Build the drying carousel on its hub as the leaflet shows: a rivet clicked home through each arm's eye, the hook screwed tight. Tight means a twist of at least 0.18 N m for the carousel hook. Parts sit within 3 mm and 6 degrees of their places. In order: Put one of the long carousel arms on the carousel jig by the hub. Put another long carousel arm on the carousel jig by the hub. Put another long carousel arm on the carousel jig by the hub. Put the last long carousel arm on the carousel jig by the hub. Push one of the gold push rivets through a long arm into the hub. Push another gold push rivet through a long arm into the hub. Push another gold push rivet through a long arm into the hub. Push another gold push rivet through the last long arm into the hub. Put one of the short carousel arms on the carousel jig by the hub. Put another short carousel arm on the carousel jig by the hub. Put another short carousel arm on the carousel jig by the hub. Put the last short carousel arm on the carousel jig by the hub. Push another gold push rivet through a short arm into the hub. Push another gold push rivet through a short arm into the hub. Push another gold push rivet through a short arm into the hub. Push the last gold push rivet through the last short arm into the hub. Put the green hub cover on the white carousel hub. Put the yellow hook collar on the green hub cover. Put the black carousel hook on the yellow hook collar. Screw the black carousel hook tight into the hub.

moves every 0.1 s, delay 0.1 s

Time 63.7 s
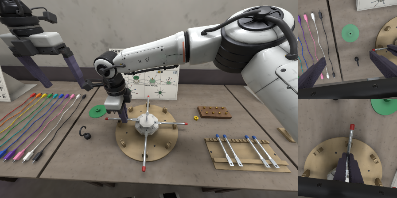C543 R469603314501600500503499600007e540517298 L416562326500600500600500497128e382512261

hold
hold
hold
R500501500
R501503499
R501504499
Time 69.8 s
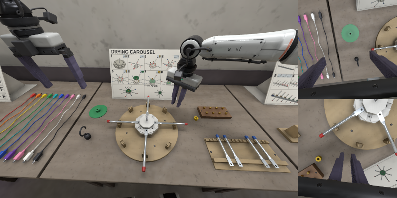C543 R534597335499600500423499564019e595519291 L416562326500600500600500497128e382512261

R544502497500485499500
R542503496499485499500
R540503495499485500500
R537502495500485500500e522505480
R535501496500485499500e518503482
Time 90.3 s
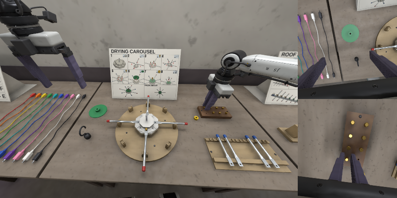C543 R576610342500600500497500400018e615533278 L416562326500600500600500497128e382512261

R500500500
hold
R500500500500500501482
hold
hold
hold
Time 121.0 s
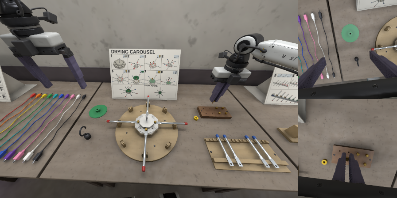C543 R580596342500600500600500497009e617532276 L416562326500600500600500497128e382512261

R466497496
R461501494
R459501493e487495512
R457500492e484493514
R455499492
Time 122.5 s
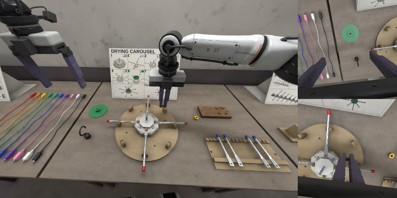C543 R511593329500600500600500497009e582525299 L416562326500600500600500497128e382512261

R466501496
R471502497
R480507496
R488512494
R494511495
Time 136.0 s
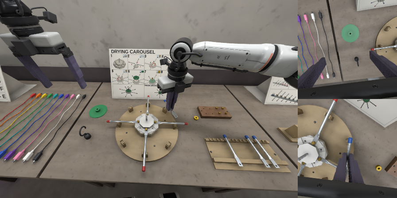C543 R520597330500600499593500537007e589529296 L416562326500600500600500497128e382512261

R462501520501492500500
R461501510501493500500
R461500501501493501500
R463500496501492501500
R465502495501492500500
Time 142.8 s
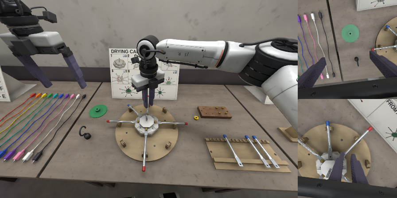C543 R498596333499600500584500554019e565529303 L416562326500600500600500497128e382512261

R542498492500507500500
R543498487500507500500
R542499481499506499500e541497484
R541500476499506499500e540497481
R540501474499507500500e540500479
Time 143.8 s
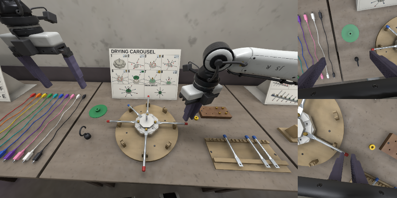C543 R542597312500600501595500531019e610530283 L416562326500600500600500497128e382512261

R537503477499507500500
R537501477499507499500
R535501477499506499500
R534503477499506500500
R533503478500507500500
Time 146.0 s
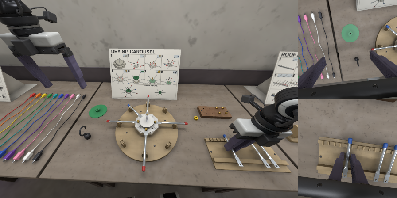C543 R581613288500600500600500497019e635543235 L416562326500600500600500497128e382512261

hold
hold
hold
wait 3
R500490500
R500480500
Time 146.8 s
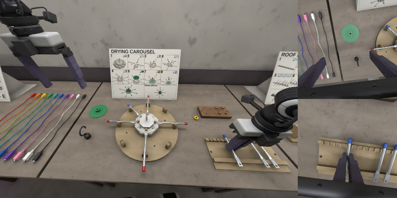C543 R581613288500600500600500496007e635543235 L416562326500600500600500497128e382512261

R498474500
R496472502499502500500
R489475508499506500500
R481481514500509500500
R473491518500510499500e490488540
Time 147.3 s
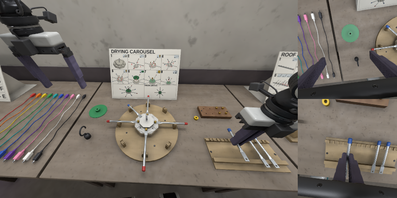C543 R578600289499600500600501492007e634541239 L416562326500600500600500497128e382512261

R468498521500510500500e486485544
R465501523500510500500
R463501523500510501500
R460501523501509501500
R460501523501510501500
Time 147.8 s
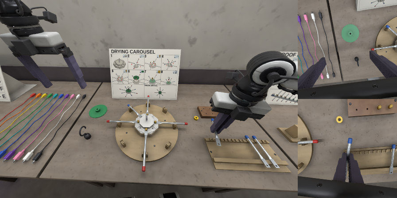C543 R561598301501600499596499473007e626534263 L416562326500600500600500497128e382512261

R461501524501510501500e470490537
R463500525500510501500
R463499525501510501500
R462500525501510500500
R462500524501510500500
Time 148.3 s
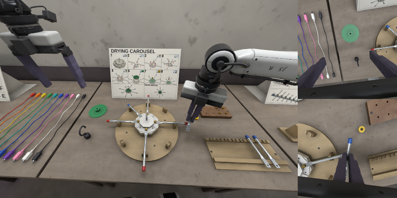C543 R540597314500600499589500455007e609529284 L416561326500600500600500497128e382512261

R464500523501510501500
R468500521501509501500
R471500520501509500500
R473500518501510500500
R476501516501510501500e475497510
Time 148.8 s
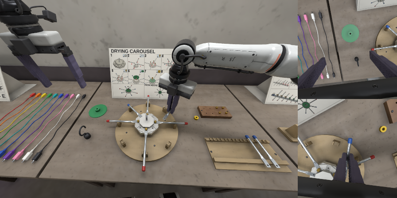C543 R521598326500600499580499440007e590528296 L416561326500600500600500497128e382512261

R482507512501510501500
R488512507500509500500
R494511503500506500500
R499506501
R501505499
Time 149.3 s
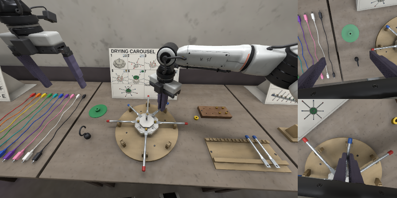C543 R512602331500600500568499427007e580529300 L416562326500600500600500497128e382512261

R500504499
R500502500
R500501500
hold
hold
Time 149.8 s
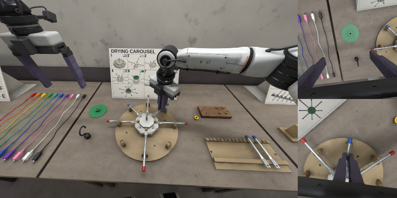C543 R512603331500600500568500427007e581530300 L416562326500600500600500497128e382512261

R499500499
R499501499
R499503499
R500504499
R500503499
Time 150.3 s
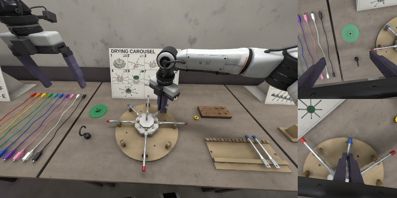C543 R512604331500600500568500427007e580530300 L416562326500600500600500497128e382512261

R501503499
hold
hold
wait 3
R500501500
hold
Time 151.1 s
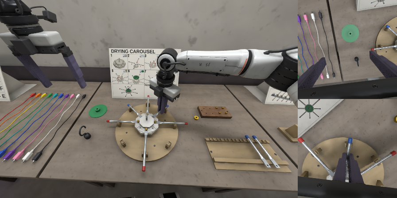C543 R512605330500600500568500427007e581531300 L416561326500600500600500497128e382512261

R500502500
R500502500
hold
R500502500
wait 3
R499501500
hold
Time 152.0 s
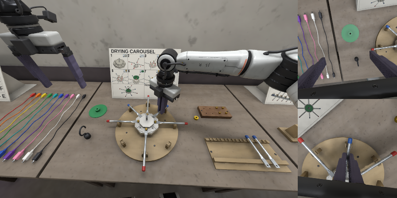C543 R512606331500600500568500427007e581531300 L416562326500600500600500497128e382512261

hold
R500500501
R501500501
R501501500
hold
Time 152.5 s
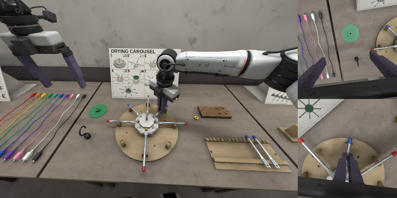C543 R512606331500600500568500427007e580531300 L416561326500600500600500497128e382512261

R500501500
hold
hold
hold
R500500500500500500514
R500500500500500500512
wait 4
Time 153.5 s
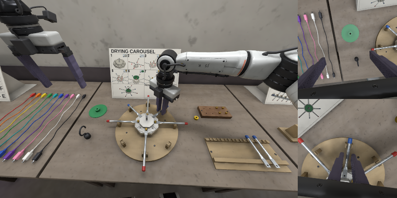C543 R512606331500600500568500427019e581531300 L416561326500600500600500497128e382512261

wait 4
R500497500
R500493500
R500488500
R501485500
R504483502500499500500
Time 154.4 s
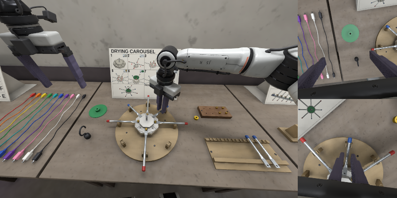C543 R512603331500600500568500427019e581530300 L416562326500600500600500497128e382512261

R509484503500497500500
R516488499500495500500
R523493494500494500500
R527498490500493500500
R529500488499493500500
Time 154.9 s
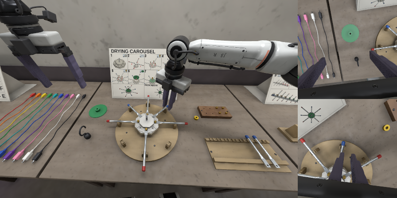C543 R519596330500600500573500432019e587527297 L416562326500600500600500497128e382512261

R531501486499493500500
R533502484500493500500e531500481
R535503483500493500500
R536503483499493500500
R539502483499493499500
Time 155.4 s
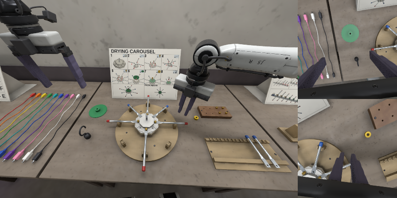C543 R538597321499600500582501443019e604528287 L416562326500600500600500497128e382512261

R541501482500493499500
R542500481500493500500
R542499480499493500500
R542500481499493499500
R542501482499493499500
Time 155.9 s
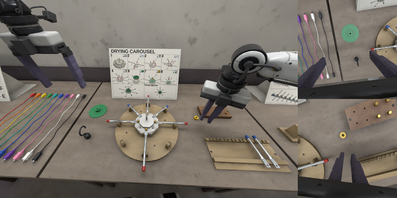C543 R561597311499600500589501455019e622533270 L416561326500600500600500497128e382512261

R542501482499493499500
R542501482500493499500
R540501483500493500500
R539502483499493499500
R539503482499493499500
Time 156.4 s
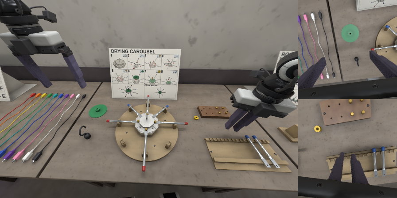C543 R584598302499600500595501468019e633539247 L416561326500600500600500497128e382512261

R538503481500493499500
R536501481500493500500
R535500482500493499500e500512467
R533501484500493499500
R529503486499493500500
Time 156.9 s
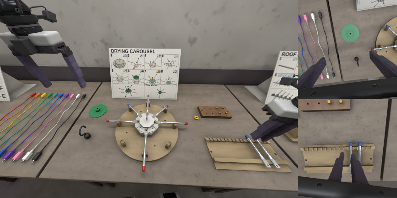C543 R604598292500600501598501481019e635544226 L416561326500600500600500497128e382512261

R523509489499493499500
R516516492500493499500
R508519495500493499500
R502520498500494500500
R499517499500496500500e499503497
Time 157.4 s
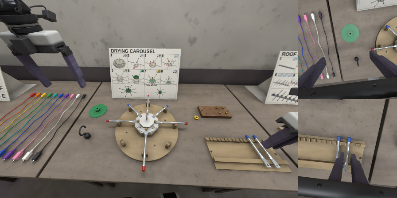C543 R613606287500600500600500494019e634547216 L416561326500600500600500497128e382512261

R499513499
R499510500
R500509499
R500505500
hold
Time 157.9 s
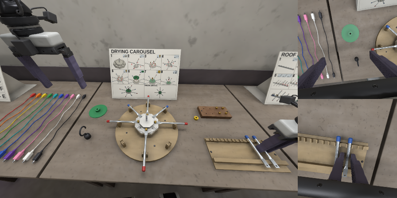C543 R613613287500600500600500497019e634548215 L416562326500600500600500497128e382512261

hold
hold
R500500500500500500481
hold
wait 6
R500493500
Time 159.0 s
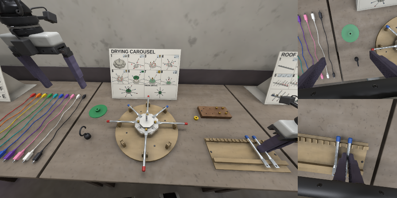C543 R613613287500600500600500497007e634548215 L416562326500600500600500497128e382512261

R501486501500501500500
R501482501500504500500
R500481501500507500500
R498481501500512500500
R495481501500516500500
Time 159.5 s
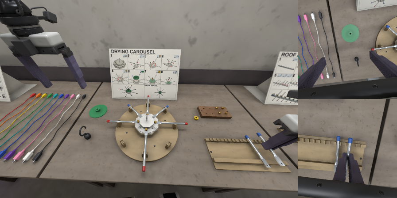C543 R613606287500600500600500491007e634548215 L416562326500600500600500497128e382512261

R487484500499517500500
R480488500499517500500
R474493501500518500500
R472496502500518500500
R470498502500517501500
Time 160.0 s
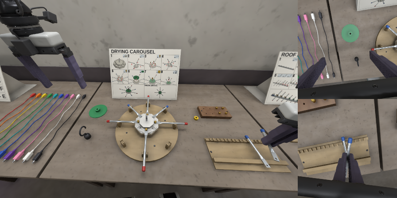C543 R605598288500600500592500460007e635546220 L416562326500600500600500497128e382512261

R469499502500517501500
R468501503500518501500
R467501503500518501500
R465500502500518500500
R464499502500518500500
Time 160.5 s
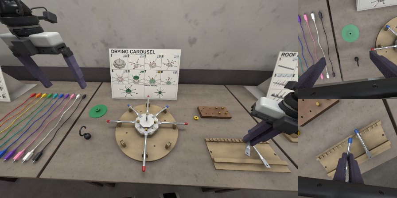C543 R588598289500600500573500432007e635543232 L416562326500600500600500497128e382512261

R465498503500518501500
R466499503500518501500
R465500503500518501500e490488533
R464501503500517501500
R464500503501517501500
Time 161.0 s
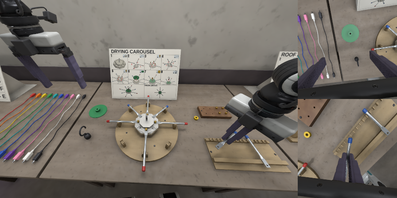C543 R568597290500600499547499411007e631537251 L416562326500600500600500497128e382512261

R464501502500518501500
R464500503500518501500
R465499503500518500500
R466498504500518500500e476487532
R467498505501518501500e475487528
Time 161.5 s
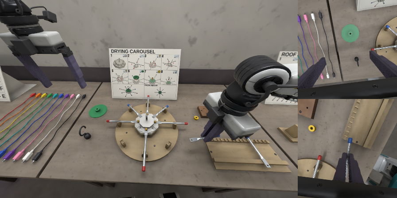C543 R549597292501600500515499401007e621531271 L416562326500600500600500497128e382512261

R468499504501518501500
R469502502500517501500
R470502502500517501500
R472501503500518501500
R473500502500518500500
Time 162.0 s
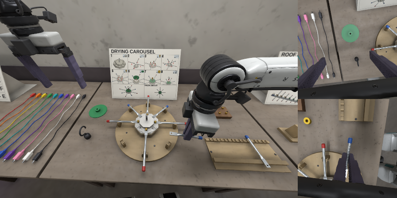C543 R532597293500600500482500402007e606526285 L416562326500600500600500497128e382512261

R475500501500517500500
R476500501501517500500e477492512
R477501502501518501500e478492510
R479501503500518501500
R481503503500517501500
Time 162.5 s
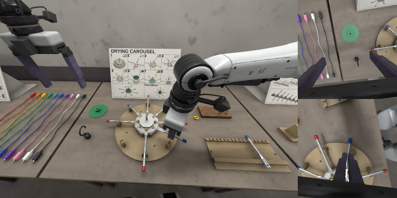C543 R518598294500600500450501414007e592522293 L416562326500600500600500497128e382512261

R487507502500517500500
R492510502500516500500
R496509501500510500500
R499507501
R500505501
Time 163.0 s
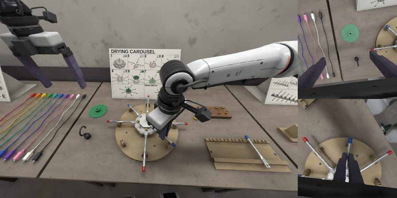C543 R512601295500600500427500431007e585523297 L416562326500600500600500497128e382512261

R500503500
hold
hold
hold
R500501501
R499503501
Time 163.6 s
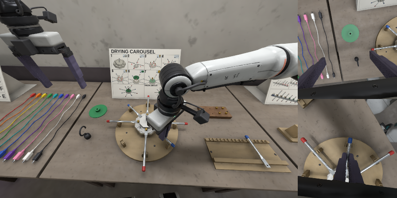C543 R512603295500600500427500431007e585523297 L416562326500600500600500497128e382512261

R499504501
R500504501
R500504501
R501503500
hold
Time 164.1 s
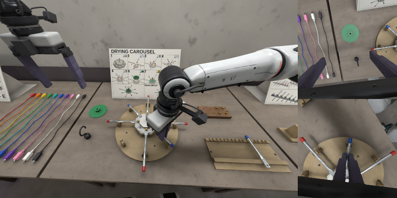C543 R511605296500600500427500431007e585525297 L416562326500600500600500497128e382512261

R500500500
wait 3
R500501499
hold
R500502500
R499502501
